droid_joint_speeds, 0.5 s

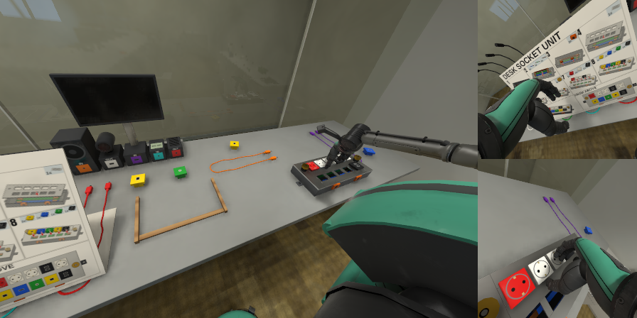R joints 74 113 -88 98 55 -51 79, 319 -712 869, 5 -4 -100, 31 -95 5, 48, tips 15 15 125, 24 78 125, 6 77 124, -10 40 66, -22 39 59. L joints 76 97 -57 135 75 -68 43, 420 319 993, -1 0 -100, -100 0 1, 55, tips 15 -12 125, 24 -82 125, 6 -82 125, -10 -40 66, -21 -39 60. Torso joints 218. Base. Head -36 32. Camera 138 -48 1279, 60 -50 -63, -58 -81 9

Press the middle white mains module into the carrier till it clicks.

[-0.01, -0.02, -0.02, -0.02, -0.01, 0.02, 0.02, 0.45, 0.000, 0.000, 0.000, 0.000, 0.003, 0.001, 0.002, 0.007, 0.004, 0.000, 0.000, 0.000, 0.000, 0.000, 0.000, 0.00, -0.01, 0.00, 0.00, 0.00, -0.01, 0.00, 0.42, 0.000, 0.000, 0.000, 0.000, 0.000, 0.000, 0.000, 0.000, 0.000, 0.000, 0.000, 0.000, 0.000, 0.000, 0.000, 0.000, 0.000, 0.000, 0.000, 0.00, 0.00]
